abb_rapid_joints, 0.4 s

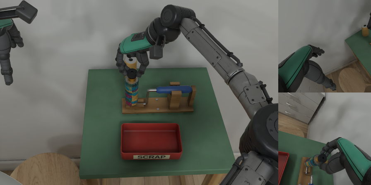R joints 115 58 -99 79 121 -66 -47, 597 -264 160, 1 -1 -100, 45 89 -1, 22, tips 15 28 124, 24 65 126, 6 64 126, -10 43 56, -22 42 51. L joints 118 25 -77 99 73 -97 71, 522 7 295, 0 0 -100, -100 0 0, 96, tips 15 12 123, 21 -106 124, 4 -106 125, -13 -107 122, -28 -104 102. Torso joints 185. Base. Camera 47 -195 708, 65 -11 -75, -13 -99 3
T_ROB_R: MoveAbsJ [114.5,57.6,-98.9,79.1,121.4,-66.0,-46.7], vmax, fine, tool0;
T_ROB_R: g_MoveTo 21.7;
T_ROB_R: Set_thumb [15.2,27.6,124.3];
T_ROB_R: Set_index [24.3,64.9,125.9];
T_ROB_R: Set_middle [6.0,63.6,125.9];
T_ROB_R: Set_ring [-9.9,43.1,56.0];
T_ROB_R: Set_little [-21.9,42.1,50.7];
T_ROB_L: MoveAbsJ [118.4,25.5,-76.5,99.4,72.8,-97.2,70.8], vmax, fine, tool0;
T_ROB_L: g_MoveTo 96.0;
T_ROB_L: Set_thumb [15.1,12.0,123.1];
T_ROB_L: Set_index [21.1,-105.7,124.2];
T_ROB_L: Set_middle [4.0,-106.2,125.3];
T_ROB_L: Set_ring [-12.5,-106.9,121.6];
T_ROB_L: Set_little [-28.1,-104.4,102.2];
Set_torso [184.9];
Set_base [0.0,0.0,0.0];

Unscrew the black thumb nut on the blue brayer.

T_ROB_R: MoveAbsJ [108.9,35.8,-94.4,43.1,131.0,-101.7,-98.8], vmax, fine, tool0;
T_ROB_R: g_MoveTo 7.2;
T_ROB_R: Set_thumb [14.2,39.8,121.3];
T_ROB_R: Set_index [22.8,56.7,123.6];
T_ROB_R: Set_middle [5.9,56.9,123.4];
T_ROB_R: Set_ring [-10.0,43.5,56.0];
T_ROB_R: Set_little [-21.6,42.1,50.6];
T_ROB_L: MoveAbsJ [118.5,25.3,-76.5,99.4,72.8,-97.3,70.8], vmax, fine, tool0;
Set_base [0.0,-0.1,0.0];
